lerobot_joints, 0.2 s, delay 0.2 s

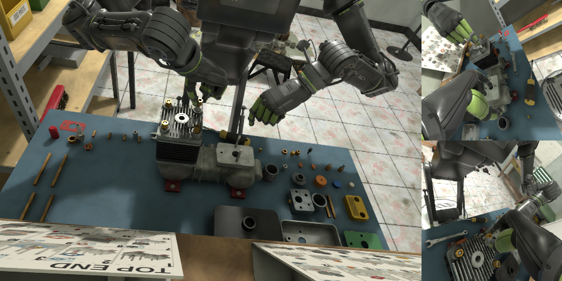R joints 59 33 -48 97 104 -101 -65, 396 -109 242, -2 3 -100, -60 80 4, 1, tips 16 36 124, 16 59 125, 6 45 63, -10 43 56, -22 41 51. L joints 40 40 -46 124 67 -77 -8, 370 73 182, 0 0 -100, -31 95 0, 39, tips 15 -10 124, 15 -84 125, 7 -43 74, -10 -40 66, -21 -39 60. Torso joints 453. Base. Camera 892 -154 662, -66 13 -74, -1 98 18
{"right_j1.pos": 58.7, "right_j2.pos": 33.3, "right_j3.pos": -47.7, "right_j4.pos": 97.5, "right_j5.pos": 103.9, "right_j6.pos": -101.5, "right_j7.pos": -65.4, "right_grip.pos": 1, "right_thumb_x.pos": 15.8, "right_thumb_y.pos": 36.4, "right_thumb_z.pos": 124.2, "right_index_x.pos": 16.3, "right_index_y.pos": 59.0, "right_index_z.pos": 125.4, "right_middle_x.pos": 6.1, "right_middle_y.pos": 45.1, "right_middle_z.pos": 63.0, "right_ring_x.pos": -9.9, "right_ring_y.pos": 43.2, "right_ring_z.pos": 55.7, "right_little_x.pos": -21.8, "right_little_y.pos": 41.2, "right_little_z.pos": 51.3, "left_j1.pos": 40.3, "left_j2.pos": 40.0, "left_j3.pos": -46.0, "left_j4.pos": 124.2, "left_j5.pos": 67.1, "left_j6.pos": -77.5, "left_j7.pos": -7.7, "left_grip.pos": 41, "left_thumb_x.pos": 14.8, "left_thumb_y.pos": -9.6, "left_thumb_z.pos": 124.1, "left_index_x.pos": 15.1, "left_index_y.pos": -84.3, "left_index_z.pos": 125.2, "left_middle_x.pos": 6.6, "left_middle_y.pos": -43.4, "left_middle_z.pos": 74.4, "left_ring_x.pos": -9.8, "left_ring_y.pos": -40.2, "left_ring_z.pos": 66.0, "left_little_x.pos": -21.2, "left_little_y.pos": -39.3, "left_little_z.pos": 59.7, "t1.pos": 452.6, "forward.pos": 0.0, "left.pos": 0.0, "turn_left.pos": 0.0}

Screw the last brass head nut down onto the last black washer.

{"right_j1.pos": 58.4, "right_j2.pos": 33.5, "right_j3.pos": -48.1, "right_j4.pos": 97.7, "right_j5.pos": 103.1, "right_j6.pos": -101.3, "right_j7.pos": -65.6, "right_grip.pos": 0, "right_thumb_x.pos": 17.8, "right_thumb_y.pos": 49.7, "right_thumb_z.pos": 119.9, "right_index_x.pos": 18.5, "right_index_y.pos": 45.8, "right_index_z.pos": 120.7, "right_middle_x.pos": 6.1, "right_middle_y.pos": 45.2, "right_middle_z.pos": 63.1, "right_ring_x.pos": -10.1, "right_ring_y.pos": 43.0, "right_ring_z.pos": 55.6, "right_little_x.pos": -21.4, "right_little_y.pos": 41.3, "right_little_z.pos": 51.4, "left_j1.pos": 40.3, "left_j2.pos": 40.0, "left_j3.pos": -46.1, "left_j4.pos": 124.2, "left_j5.pos": 67.1, "left_j6.pos": -77.5, "left_j7.pos": -7.7, "left_grip.pos": 41, "left_thumb_x.pos": 14.8, "left_thumb_y.pos": -8.8, "left_thumb_z.pos": 124.8, "left_index_x.pos": 15.2, "left_index_y.pos": -84.5, "left_index_z.pos": 125.2, "left_middle_x.pos": 6.6, "left_middle_y.pos": -43.3, "left_middle_z.pos": 73.6, "left_ring_x.pos": -9.9, "left_ring_y.pos": -40.1, "left_ring_z.pos": 65.2, "left_little_x.pos": -21.1, "left_little_y.pos": -39.3, "left_little_z.pos": 59.8, "t1.pos": 452.6, "forward.pos": 0.0, "left.pos": 0.0, "turn_left.pos": 0.0}
